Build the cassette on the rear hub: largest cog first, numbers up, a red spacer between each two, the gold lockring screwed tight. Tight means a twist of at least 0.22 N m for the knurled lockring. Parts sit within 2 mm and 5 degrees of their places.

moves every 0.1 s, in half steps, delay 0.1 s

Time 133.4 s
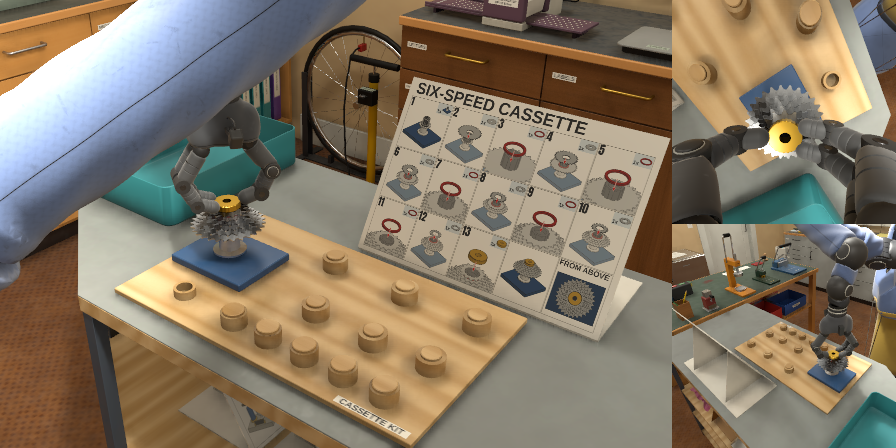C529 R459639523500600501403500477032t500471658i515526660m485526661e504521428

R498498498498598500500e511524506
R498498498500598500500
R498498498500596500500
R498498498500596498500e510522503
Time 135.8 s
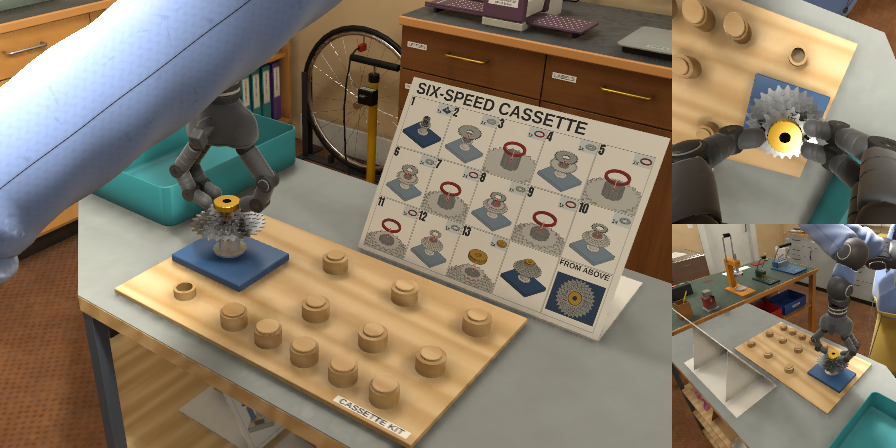C529 R459639523500600500405500532042t500467658i515532660m485531661e502518428

R498496500500404500500
R496496499500404500500e491488505
R496498499500404500500
R498498498500404500500
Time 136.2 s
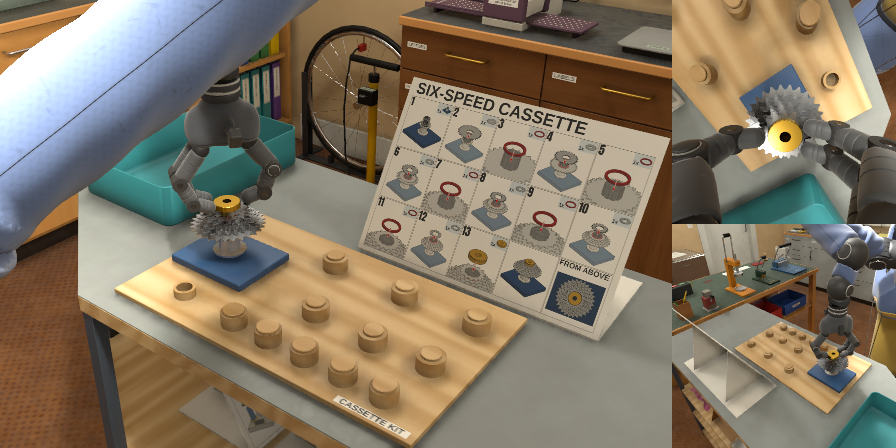C529 R459639523500600500408500461042t500467658i515532660m485531661e500515429

R498496500500404500500
R496496499500404500500e488488502
R496496499500404502500
R498498498500404502500
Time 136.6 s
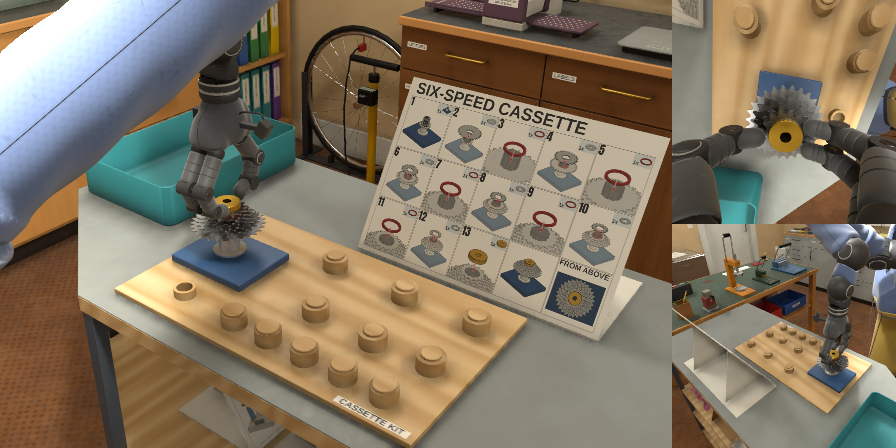C529 R458639524500600500457500410042t500467658i515532660m485531661e497510429

R496496499500404500500
R496496497500404500500e485484506
R496496499500404500500
R498498498502404500500
